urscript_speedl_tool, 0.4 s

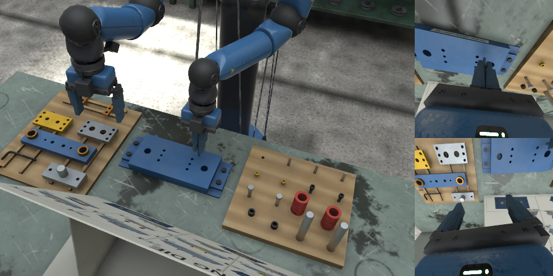R -253 626 626, -3 100 -9, 98 1 -22, 94. L -16 779 648, -6 98 -19, 94 -1 -33, 6. Base. Camera 842, 1 75 66, 100 -1 0

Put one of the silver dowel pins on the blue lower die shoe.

speedl(in_tool([0.000, 0.000, 0.000, 0.00, 0.00, 0.00]), a=5) # right
rq_move(0) # right
speedl(in_tool([-0.081, -0.192, 0.021, 0.02, 0.00, 0.04]), a=5) # left
rq_move(255) # left
set_base([0.000, 0.000, 0.000])
